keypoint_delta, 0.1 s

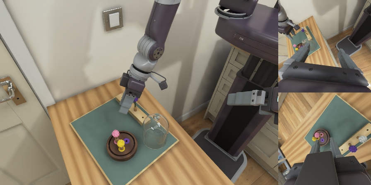R -58 485 409, -40 87 -28, -6 28 96, 37. L 275 351 299, -29 73 62, 93 37 0, 94. Camera 651, -1 71 70, 100 1 0

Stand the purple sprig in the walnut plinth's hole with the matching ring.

R528496541508506506486493506 L500500500499500500499500500
